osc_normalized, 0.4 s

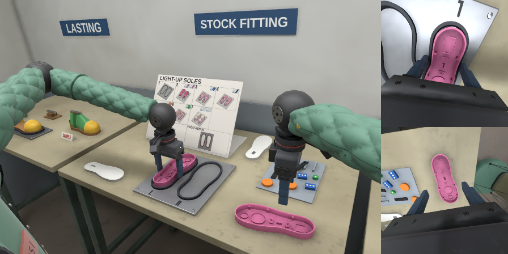R 690 -98 128, 0 0 -100, -90 -44 0, 81. L 592 301 31, 0 0 -100, -35 94 0, 77. Base. Camera 191 -419 574, 52 74 -42, 79 -60 -8

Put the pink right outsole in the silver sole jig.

[0.001, 0.002, -0.288, 0.000, 0.000, 0.000, -0.47, -0.054, 0.076, 0.316, -0.002, 0.003, -0.128, -0.29, 0.000, 0.000, 0.001]
